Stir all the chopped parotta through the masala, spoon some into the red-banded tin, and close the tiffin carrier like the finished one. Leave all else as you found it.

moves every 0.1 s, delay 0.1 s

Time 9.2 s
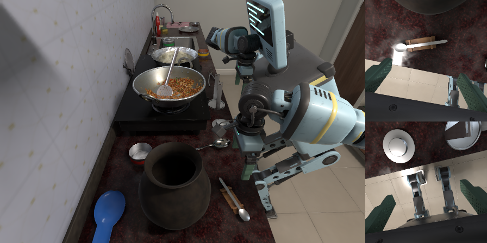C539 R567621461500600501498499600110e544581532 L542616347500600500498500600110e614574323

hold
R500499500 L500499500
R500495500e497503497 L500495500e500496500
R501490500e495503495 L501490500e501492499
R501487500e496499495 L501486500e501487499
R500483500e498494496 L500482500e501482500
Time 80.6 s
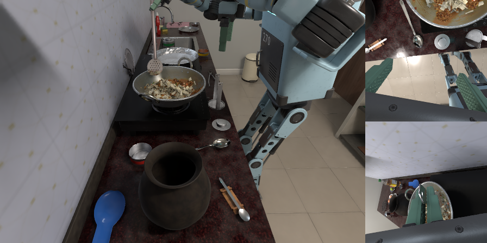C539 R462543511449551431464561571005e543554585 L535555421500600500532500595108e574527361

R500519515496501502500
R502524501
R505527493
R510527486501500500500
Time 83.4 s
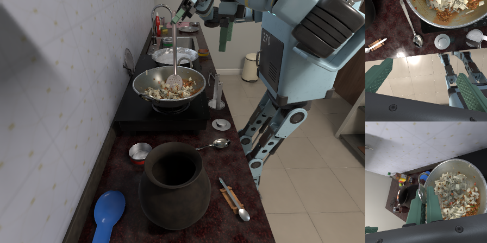C539 R488551482448546428463564567005e543565583 L535555421500600500532500595108e574527361

R507497498500498503500
R516494496501496506500
R528489494502493509500
R538485491502491512500
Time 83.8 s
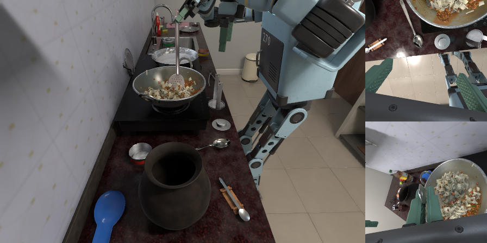C539 R493549481448543427457561567005e543565584 L535555421501600500532500595108e574527361

R545482489503489514500
R546483489503489515500
R540488491503490513500
R530496493502492510500
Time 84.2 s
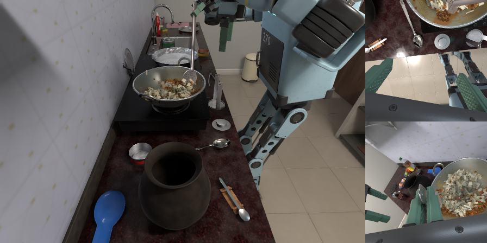C539 R512542477452536420435546560005e544562586 L535555421500600500532500595108e574527361

R514509496501495505500
R500521500
R491527503500500500500
R486526506
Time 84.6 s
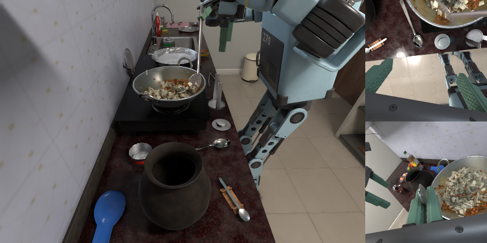C539 R517547476454534418428541557005e545565587 L535555421501600500532500595108e574527361

R480523508
R475520510
R469516513
R464512514
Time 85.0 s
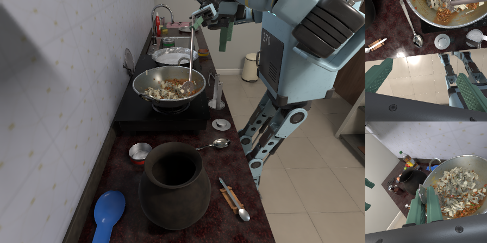C539 R508557479455534417428541556005e549571591 L535555421500600500532500595108e574527361

R461507516502502501500
R461503515
R464502514
R469500512
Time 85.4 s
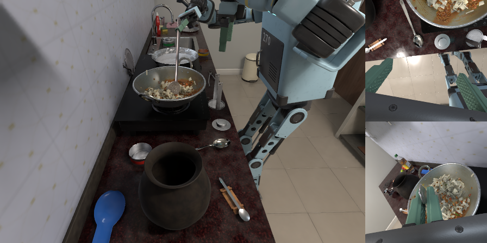C539 R491559485455534417429542556005e550570594 L535555421500600500532500595108e574527361

R473493511
R477485510
R482479509501502502500
R486476510499503503500
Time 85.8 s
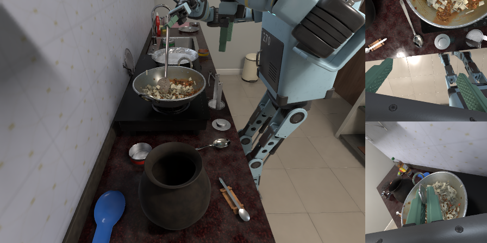C539 R480555490455535418429541557005e548567592 L535555421500600500532500595108e574527361

R488484518494505503500
R490496528489506503500
R491507539485507503500
R492511545483509504500
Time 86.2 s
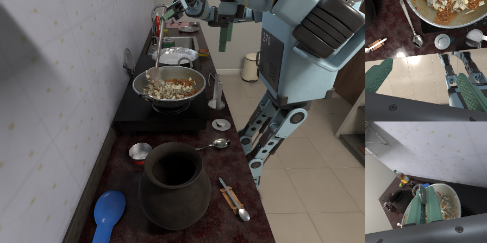C539 R475550499447523418431545557005e550567595 L535555421501600500532500595108e574527361

R493513542484508504500
R494513534487507503500
R497518520492504500500
R501523507
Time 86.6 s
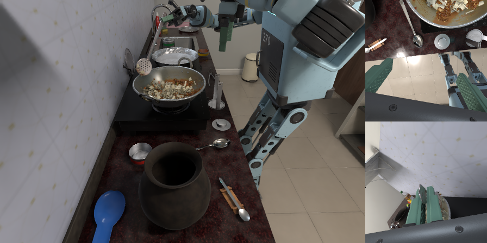C539 R472556516437503422435554554005e562578605 L535555421500600500532500595108e574527361

R506525498
R511527493
R514527492
R516525491
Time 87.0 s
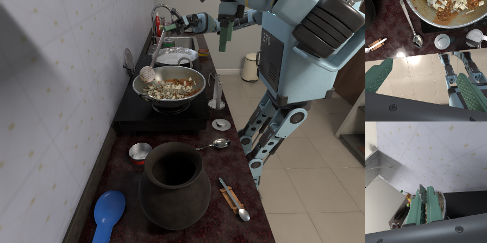C539 R476567515437502422436555553005e566584607 L535555421500600500532500595108e574527361

R523521487
R530517482
R534510479
R536506479
